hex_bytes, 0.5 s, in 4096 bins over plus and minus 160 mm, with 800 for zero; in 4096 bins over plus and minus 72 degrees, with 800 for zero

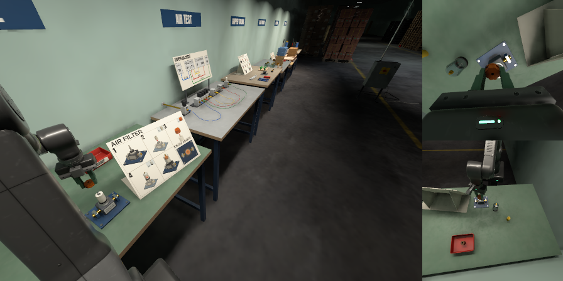R -495 519 430, -1 100 1, 84 0 54, 32. Base. Camera 677, 0 58 81, 100 0 0

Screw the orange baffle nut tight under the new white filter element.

6938B38988077F97DCFFF800800800
